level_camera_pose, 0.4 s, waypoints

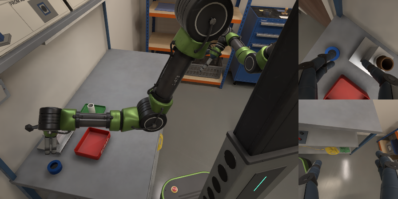R 375 672 1166, -53 79 30, 15 -26 95, 126, tips 0 -75 146, 12 74 147, -12 74 147. L -408 690 491, -29 96 -6, -34 -4 94, 65, tips 0 42 145, 12 -40 146, -12 -40 147. Base. Camera 796, 1 66 75, 100 -2 0
R594668542447579530515474595126t500500500i500500500m500500500 L398673373471596494466496594065t500500500i500500500m500500500 B500500500

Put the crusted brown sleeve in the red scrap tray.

R594668541447579530515474595126 L394663396445584497495500600065
